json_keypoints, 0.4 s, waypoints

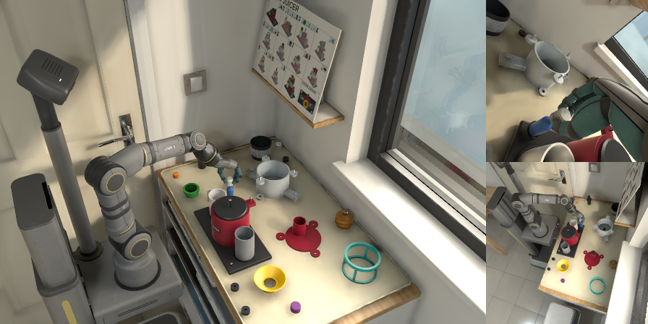R 433 81 132, 4 1 -100, 94 -35 3, 15, tips 13 24 104, 19 52 105, 3 51 105. Base. Camera -72 -1032 1177, 35 70 -62, 89 -45 0
{"arm": {"points": [427.8, 79.7, 251.8, 416.7, 87.4, 131.4, 449.1, 75.4, 132.5], "thumb": [12.9, 24.5, 104.2], "index": [18.7, 52.3, 105.4], "middle": [3.3, 50.9, 105.0]}, "base": [0.0, 0.0, 0.000]}

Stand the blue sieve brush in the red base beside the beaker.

{"arm": {"points": [428.0, 79.3, 235.3, 423.5, 84.5, 115.1, 442.5, 77.4, 115.8], "thumb": [14.0, 35.8, 101.1], "index": [17.7, 43.4, 102.4], "middle": [3.5, 47.8, 103.8]}, "base": [-0.1, 0.0, 0.000]}
